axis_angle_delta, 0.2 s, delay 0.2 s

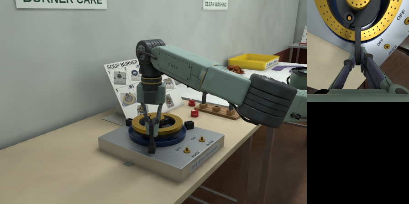R 612 291 127, 0 0 -100, -86 -51 0, 12. Base. Camera 102 916 479, 60 -74 -31, -78 -63 -1

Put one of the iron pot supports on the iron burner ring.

position: 0.0 0.0 0.0; rotation: -0.65 -0.75 0.14 0.2; gripper: 2.5
base: 0.0 0.0 0.0
